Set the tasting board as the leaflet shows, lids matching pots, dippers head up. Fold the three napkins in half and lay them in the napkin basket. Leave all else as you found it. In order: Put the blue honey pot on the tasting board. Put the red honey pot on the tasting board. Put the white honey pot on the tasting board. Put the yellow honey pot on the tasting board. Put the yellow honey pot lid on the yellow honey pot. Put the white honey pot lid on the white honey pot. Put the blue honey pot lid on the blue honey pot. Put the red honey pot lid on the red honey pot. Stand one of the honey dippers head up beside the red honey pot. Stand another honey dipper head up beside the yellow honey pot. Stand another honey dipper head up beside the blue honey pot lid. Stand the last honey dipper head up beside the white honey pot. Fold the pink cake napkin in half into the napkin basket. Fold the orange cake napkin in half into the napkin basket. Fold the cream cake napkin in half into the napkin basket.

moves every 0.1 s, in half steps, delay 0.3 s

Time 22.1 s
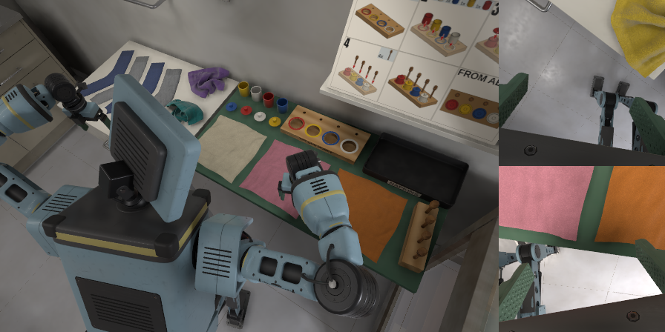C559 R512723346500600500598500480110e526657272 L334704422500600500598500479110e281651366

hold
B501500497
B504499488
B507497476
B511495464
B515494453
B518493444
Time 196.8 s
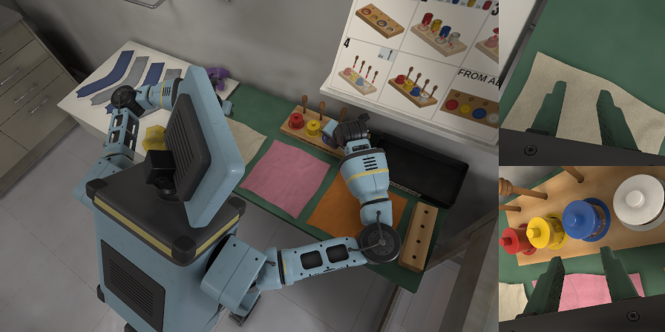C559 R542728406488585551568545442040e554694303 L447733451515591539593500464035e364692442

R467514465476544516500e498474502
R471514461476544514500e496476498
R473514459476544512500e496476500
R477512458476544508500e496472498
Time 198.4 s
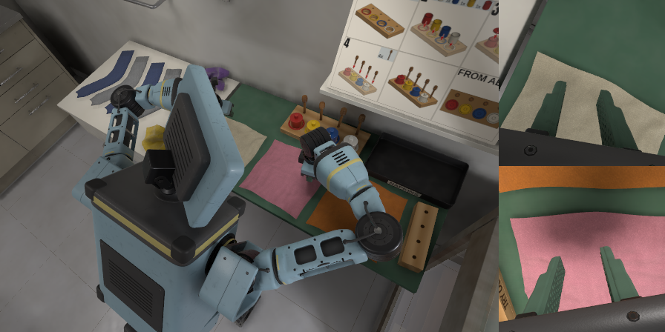C559 R523737375498600505455504411040e551676301 L447733451515591539593500464035e364692442

R500502492496508498500
hold
hold
L506500492500508502500
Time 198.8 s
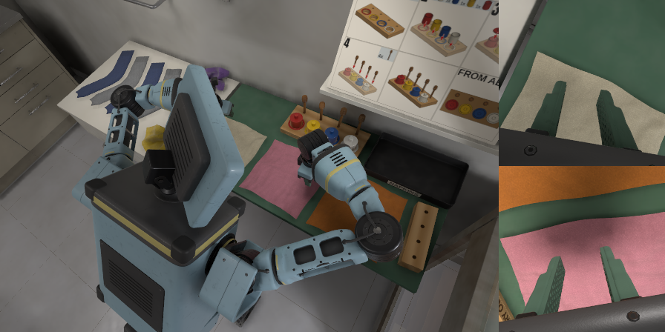C559 R523738371500600501445501416040e551675300 L447733451515591539593500464035e364692442

L514502482498516504503
L519504474498526508500
L523504468498532510500
L525504463496534510500
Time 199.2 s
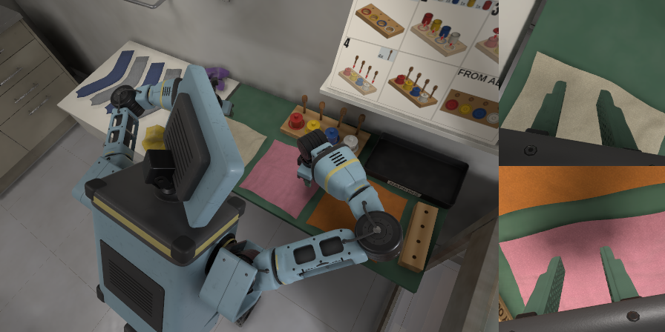C559 R523738371500600500445500417040e551675301 L448733450516591539592501461035e364692442

L525504463496534508500
L525504463496534508500
L525504463496534510503
L525504463496534510500e528492497
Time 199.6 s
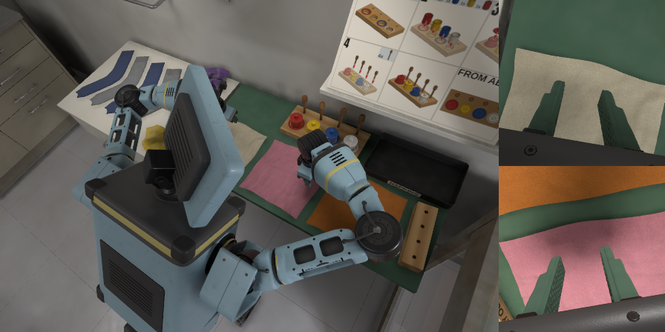C559 R523738371500600500445500417040e551675301 L453734443518593533580505440038e369692442

L525504465498534510500
L523504464498534510500
L523506464496534510503
L523504466496534508500
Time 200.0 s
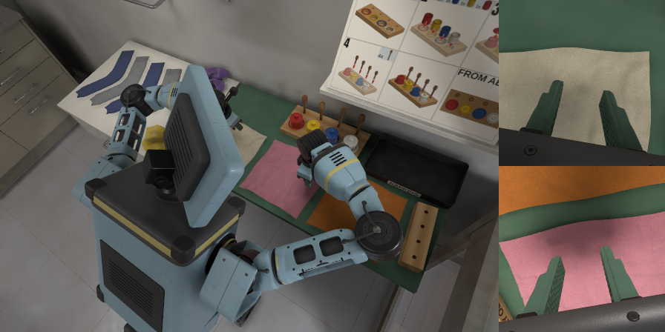C559 R523738371500600500445500417040e551675301 L458735435519595526562508422041e375691441

L523504466496534508500
L523504464496534510500
L523504464498534510503
L523504464498534510500
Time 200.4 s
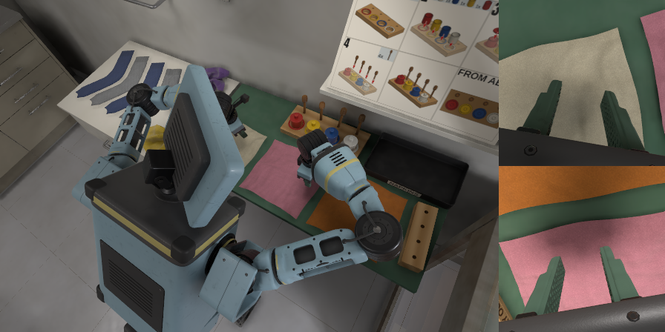C559 R523738371500600500445500417040e551675301 L463736427519596519539510409044e382691440

L523504464496534508500e532494491
L523504464496534508500
L523504466498534510503
L523504464498534510500
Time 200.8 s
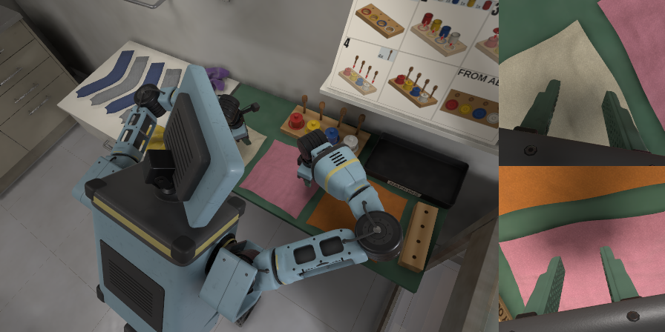C559 R523738371500600500445500417040e551675301 L468737419515598512514510401047e389691439

L523504464496534510500
L523504466496534510500
L523504466496534508503
L521504466498534508500
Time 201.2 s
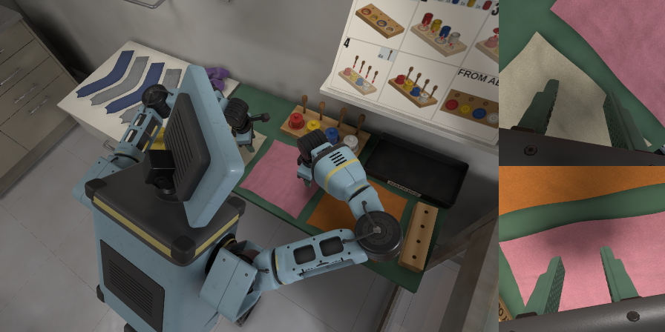C559 R523738371500600500445500417040e551675301 L473737412511599507488508401050e398691436

L521502466498532510500
L519502468498530508500
L517502472498526508500
L514502480498520506500
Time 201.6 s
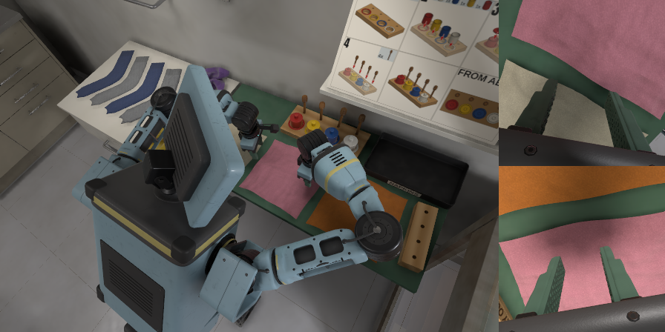C559 R523738371500600500445500417040e551675301 L478738404505600502462504408053e406691432

L510502486498514504500
L504502494498508502500
hold
hold
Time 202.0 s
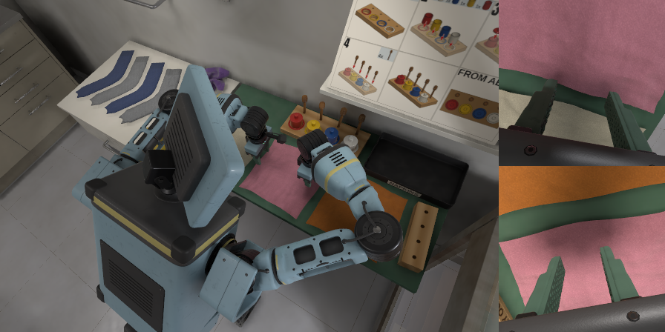C559 R523738371500600500445500417040e551675301 L482739399500600500446501416053e412692428

R498510498500502500505 L500510500e500498500
R496520496500504500513 L498520502500502500500
R494532496500504500500 L498532502500504500500
R492538498500504500500 L498538502500504498500
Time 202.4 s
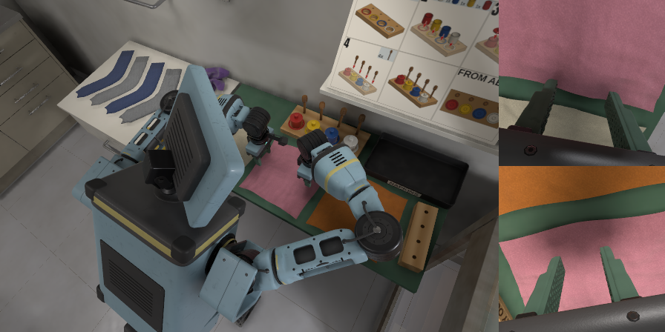C559 R523738371500600500445500417040e551675301 L482739398500600500444500417053e412692428

R492542498 L498542504
R496542498e502512506 L500540502500502500500
R498532498e500506506 L500532502
R500520500 L500520500
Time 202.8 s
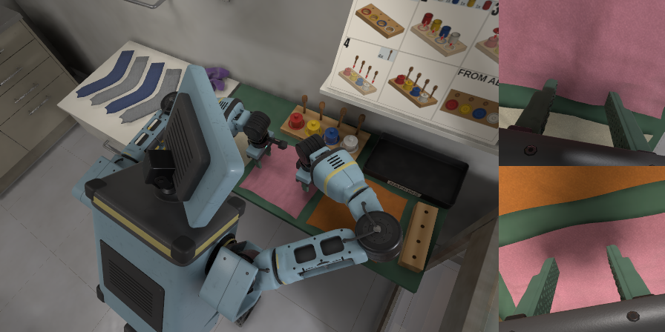C559 R521745370500600500442500418053e552678302 L482746399500600500442500418053e411696429

R500510500 L500510500
L500504500
hold
hold
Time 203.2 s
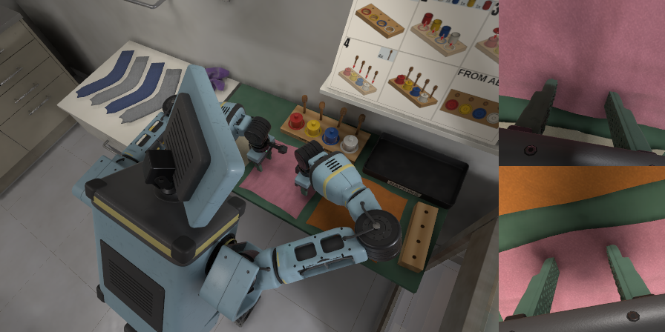C559 R521751370500600500442500418053e552679303 L482752399500600500442500419053e411699429

hold
R500502500 L500502500
R500506500 L500504500
R500508500 L500506500
R500506500 L500506500
R500506500 L500508500
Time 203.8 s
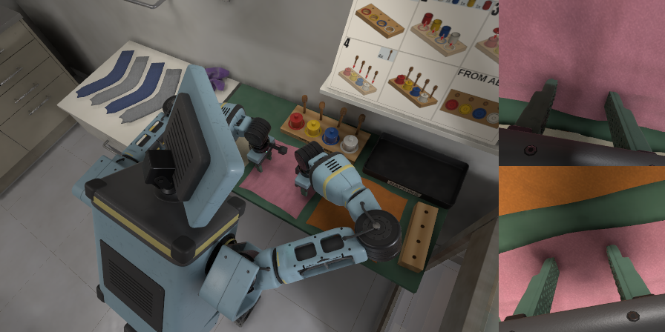C559 R521752370500600500442500418053e552680302 L482753399500600500442500419053e411699429

R500506500 L500508500
R500506500 L500506500
R500506500 L500506500
R500506502
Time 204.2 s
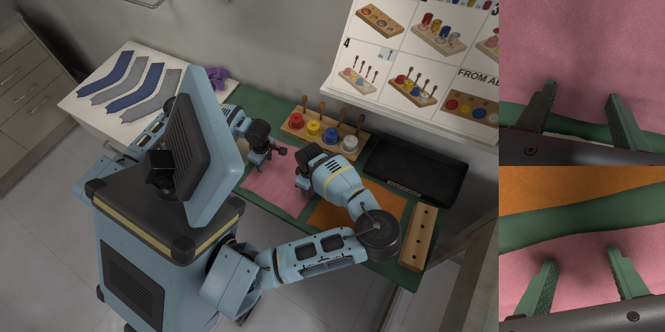C559 R521753370500600500442500418053e552680303 L482754399500600500442500419053e411700429

R500506502 L500508500
R500508500
hold
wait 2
R500506502498500502500 L500506500500500500500
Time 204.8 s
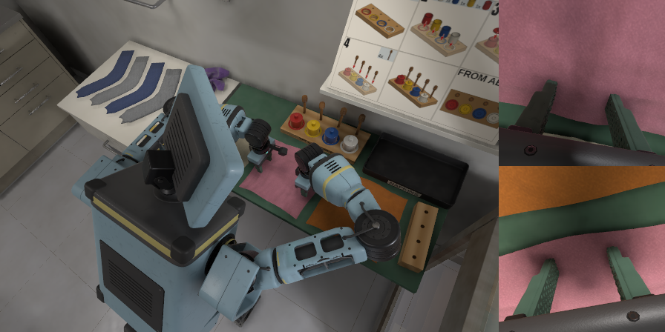C559 R521754370500600500442500418053e552681303 L482754399500600499442500419052e411700429

hold
L500508500
R500508500500500500500
hold
L500508500500500502500
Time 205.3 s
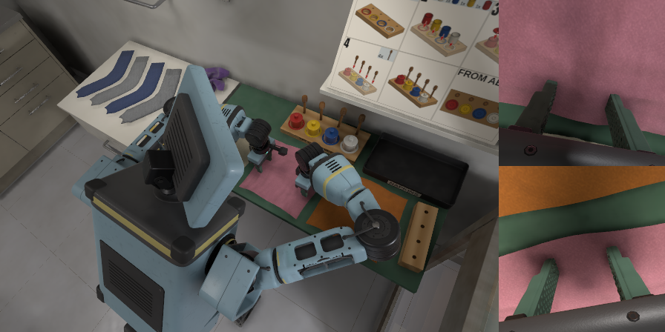C559 R521754370500600499442499419052e552681303 L482754399500600499442499419052e411700429

hold
L500508500500500500500
hold
hold
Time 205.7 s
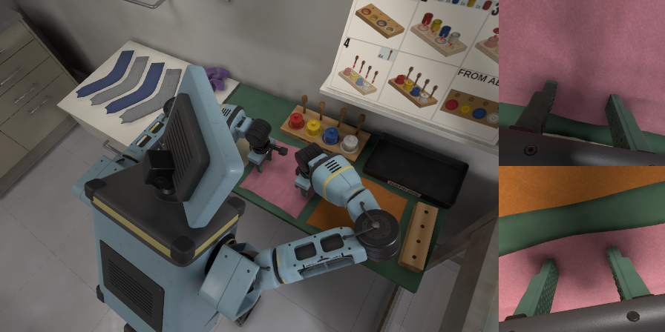C559 R521754370500600499442499419052e552681303 L482754399499600499442499419052e411700429

hold
R500506500
R500506500500500500492 L500508500498500502492
hold
R500508500500500502490
hold
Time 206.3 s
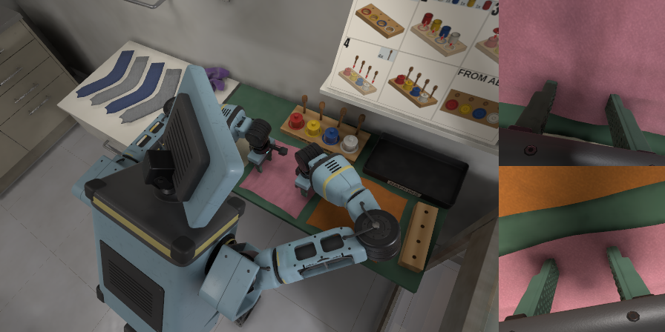C559 R521754370500600500442500419047e552681303 L482754399499600499442499419049e411700429

R502506500498500500503 L498508498500500500494
hold
R500508500500500500500
L500508500498500502500
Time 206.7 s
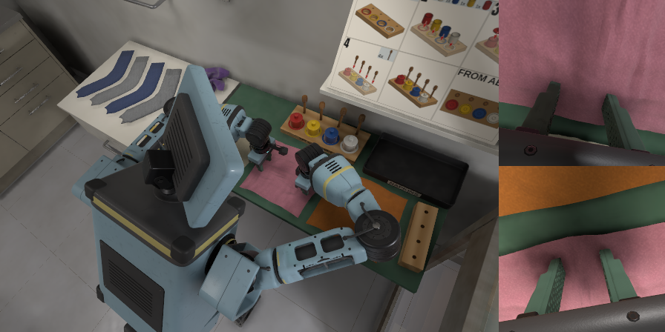C559 R521754370500600500442499419039e552681303 L482754399500600499442499419039e411700429

R502508500500500500492 L500508500498500502494
R502508500498500500490
R502506500498500500495
R500508500500500500504
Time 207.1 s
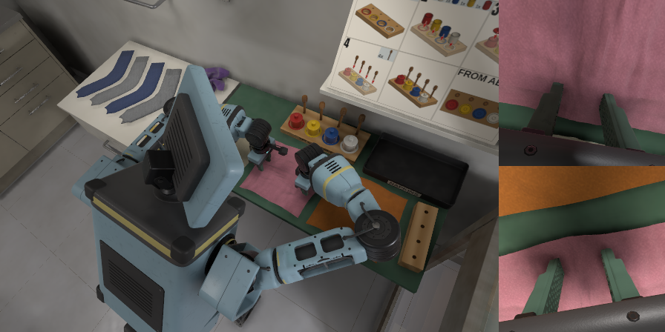C559 R521754370500600500442500419039e552681303 L482754399500600499442499419033e411700429

R500508500500500500494 L498508498500500502493
hold
R502506500
hold
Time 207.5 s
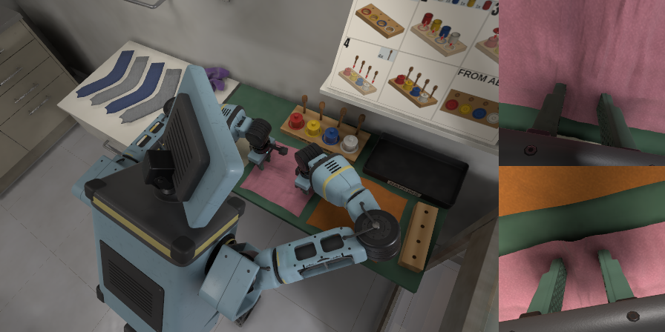C559 R521754370500600500442500419029e552681303 L482754399500600499442499419027e411700429

R500508500500500500493 L500510500498500500494
L500508500
hold
hold
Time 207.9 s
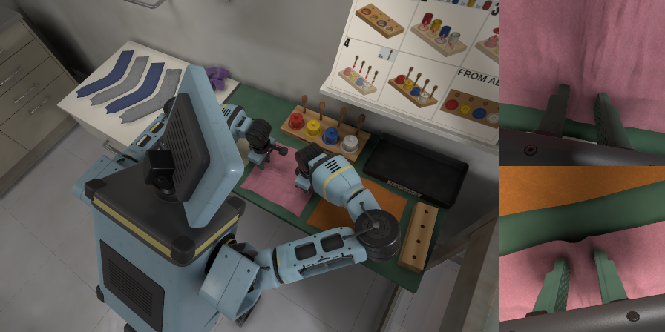C559 R521754370500600500442500419021e552681303 L482754399500600499442499419022e411700429

R502508500500500502494 L500508498500500502493
hold
hold
hold
R500506500498500500494 L500508500498500500495
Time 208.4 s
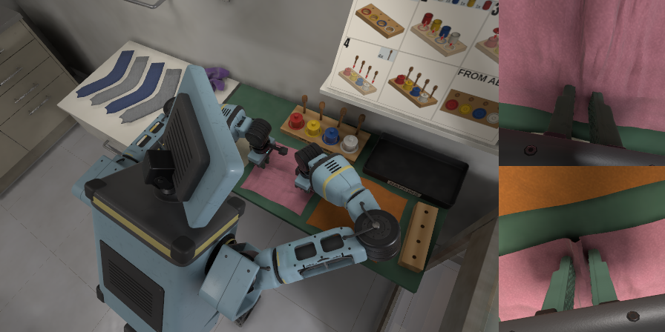C559 R521754370499600500442499419016e552681303 L482754399499600499442499419015e412700429

hold
R500508500
R500508498500500500500
R500508498500500500497 L498508498500500502496
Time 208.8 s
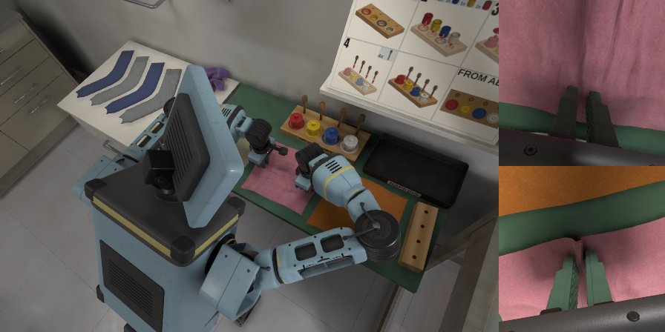C559 R521754370499600499442499419010e552681303 L482754399500600499442499419010e411700429

hold
R500508498498500500503 L500508500500500500504
hold
R500508498500500500495 L500508500498500502495
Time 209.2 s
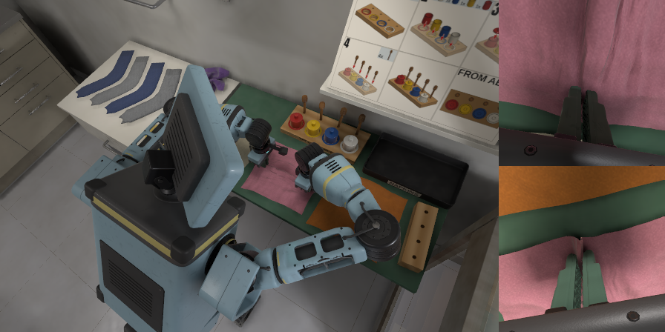C559 R521754370500600500442500419004e552681303 L482754399499600499442499419003e411700429

hold
hold
L498508498500500500500
hold
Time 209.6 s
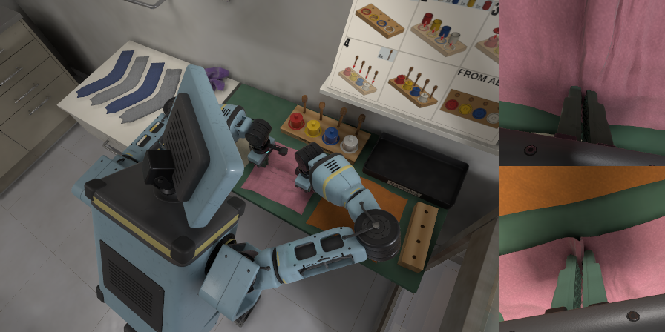C559 R521754370500600500442500419002e552681303 L482754399499600499442499419000e412700429

hold
hold
hold
L498498498
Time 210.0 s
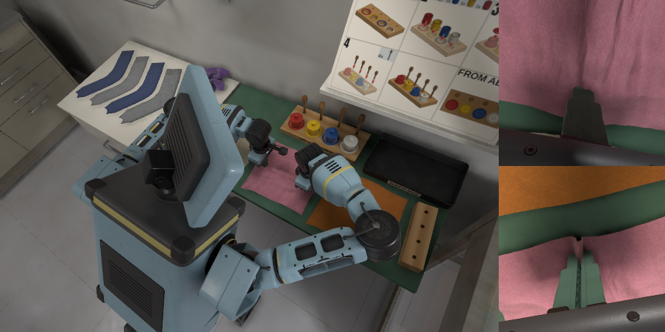C559 R521754370500600500442500419002e552681303 L482754399500600499442499419000e411700429

L500486498500500502530
L506482494
L510488488500498500540
L508496490500500500539
L504502498
L500508502
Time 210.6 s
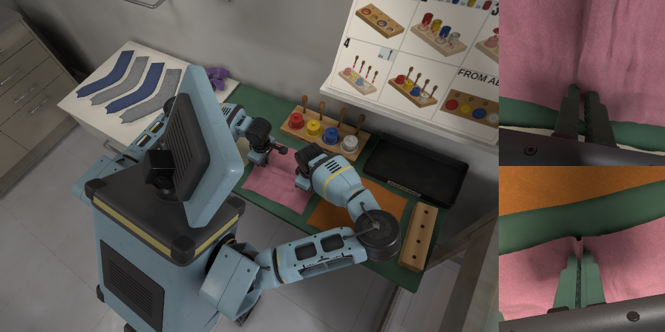C559 R521754370500600500442500419002e552681303 L482752398499600499442499419022e413699428

L500510500
L500508500
L500506500
L500504500
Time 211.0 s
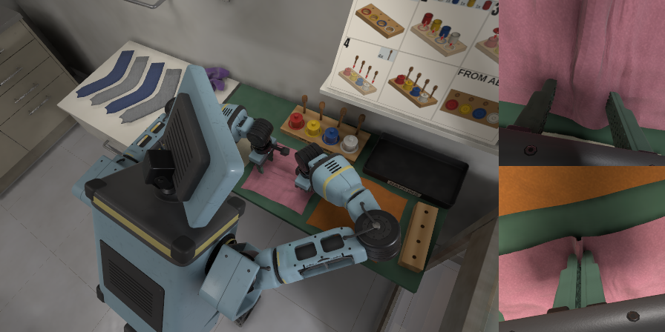C559 R521754370500600500442500419002e552681303 L483753397499600499442499419054e413700428

hold
hold
L502502500
L502506500
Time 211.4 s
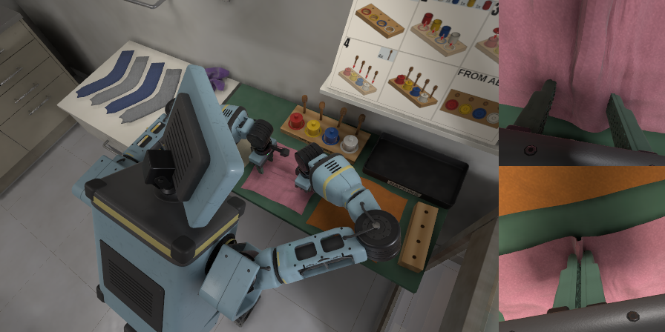C559 R521754370500600500442500419002e552681303 L483754397499600499442499419054e413700428

L500508500
L500508500
L500508500
L500510500
L500508500
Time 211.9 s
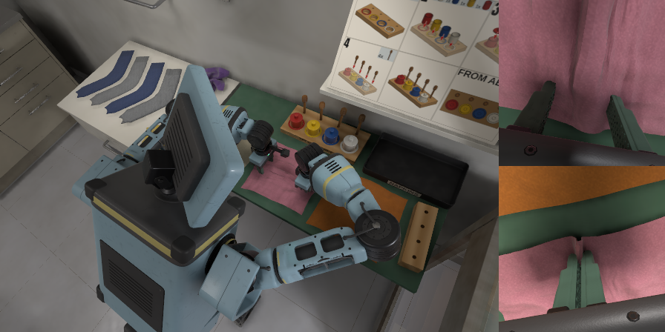C559 R521754370500600500442500419002e552681303 L483754397499600499442499419054e413701428

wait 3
L500508500498500500494
hold
L500508500500500502490
L498508500500500502500
L498508500498500502505
hold
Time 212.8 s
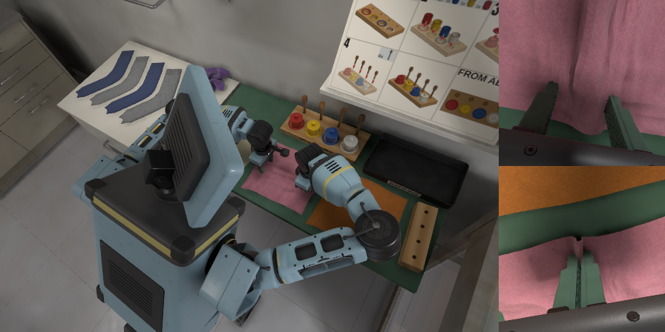C559 R521754370500600500442500419002e552681303 L483754397500600499442499419042e413701428

L500508502500498500500
hold
L500506502500500502495
hold
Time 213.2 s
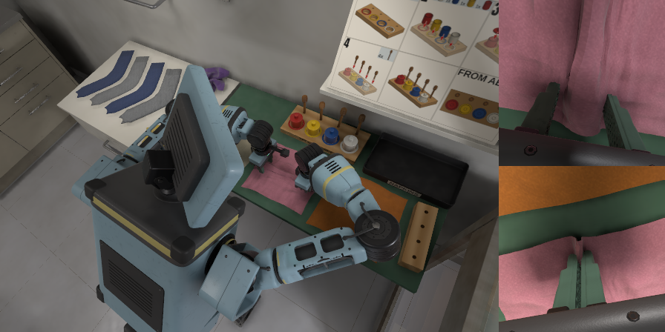C559 R521754370500600500442500419002e552681303 L483754397499600499442499419046e413701428

L500508502
L500508500
L500508500498500500496
hold
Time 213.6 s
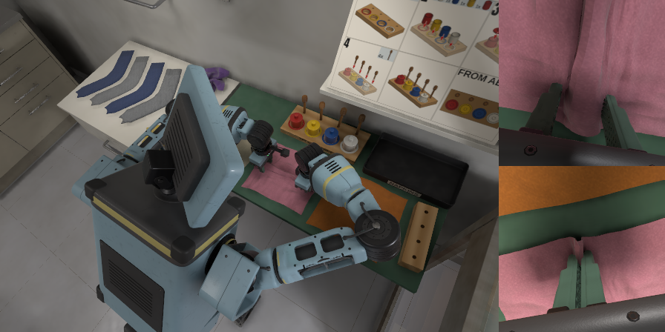C559 R521754370500600500442500419002e552681303 L483754397499600499442499419041e413701428

hold
L498508498500500502500
L498508498500500502495
hold
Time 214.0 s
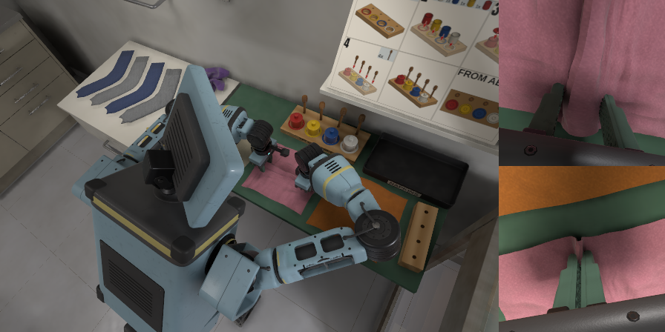C559 R521754370500600500442500419002e552681303 L483754397500600499442499419037e413701428

L500508500
hold
L500508500500500500496
hold
hold
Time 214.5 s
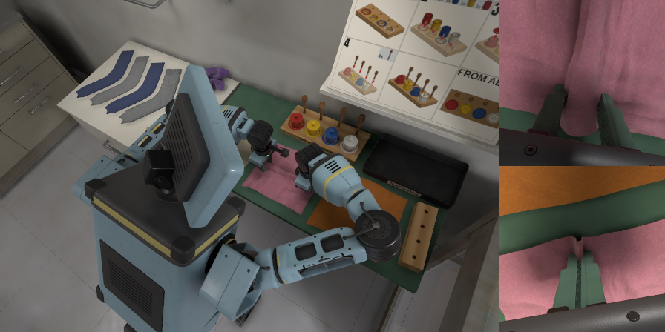C559 R521754370500600500442500419002e552681303 L483754397500600499442499419033e413701428

hold
L500506500498500502495
hold
L500508500
L500508500500500500500
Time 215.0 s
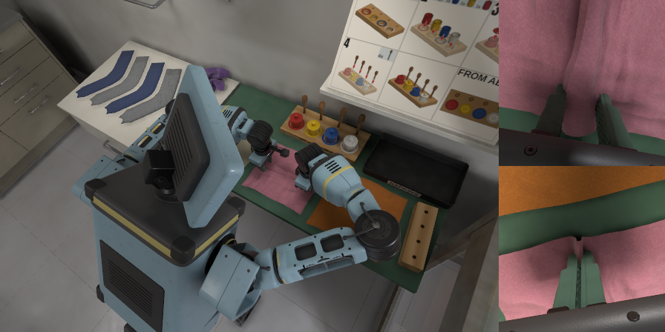C559 R521754370500600500442500419002e552681303 L483754397500600499442499419025e413701428

L500508500500500500497
L500508500500500502506
L498508500500500502490
hold
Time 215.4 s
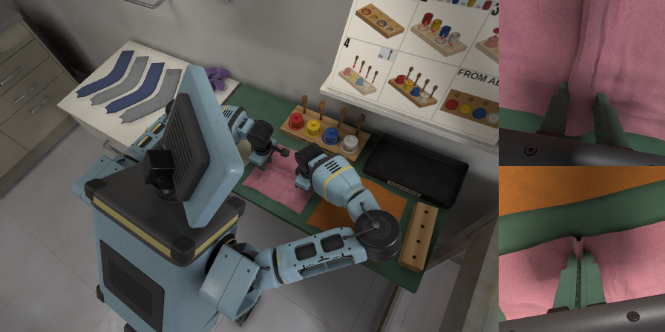C559 R521754370500600500442500419002e552681303 L483754397500600499442499419022e413701428

L498508500498500500505
hold
hold
hold
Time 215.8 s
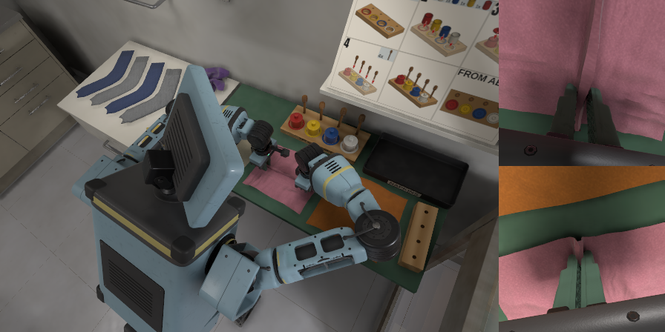C559 R521754370500600500442500419002e552681303 L483754397500600499442499419013e413701428

L500506502500500502495
hold
L500508500
hold
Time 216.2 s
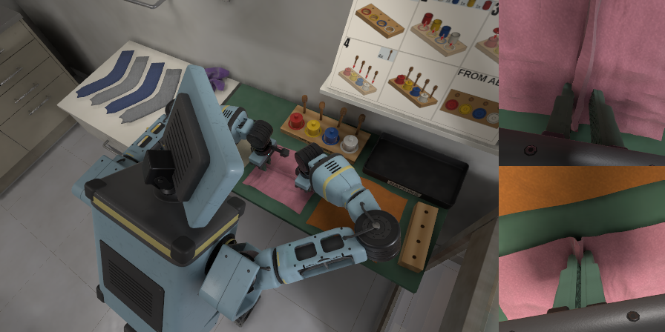C559 R521754370500600500442500419002e552681303 L483754397500600499442499419014e413701428

L500508500500500500496
hold
hold
hold
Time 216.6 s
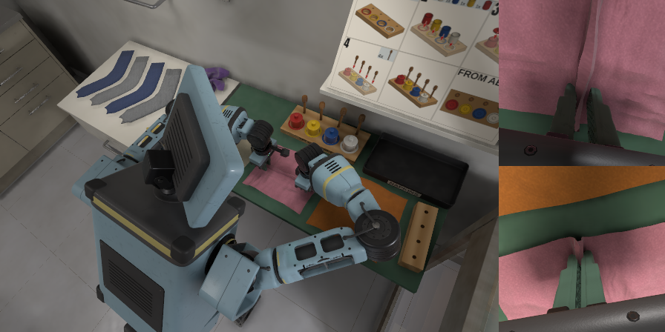C559 R521754370500600500442500419002e552681303 L483754397500600499442499419009e413701428

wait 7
L498506500
hold
L500508500500500502495
hold
L498508498
hold
hold
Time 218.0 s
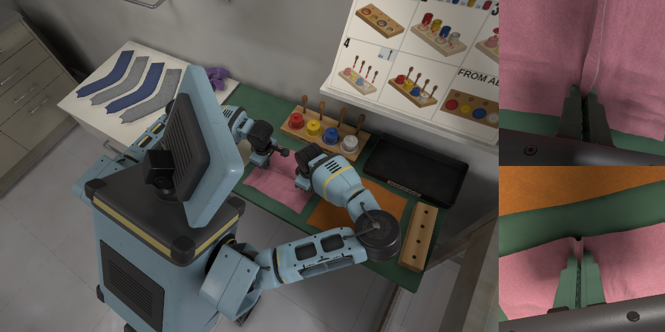C559 R521754370500600500442500419002e552681303 L483754397500600499442499419002e413701428

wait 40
R500498498 L498498496
R500488498 L498488496
R500472500 L500472498500500500500
R500462500 L498462500502500498500
R500458502 L500460500
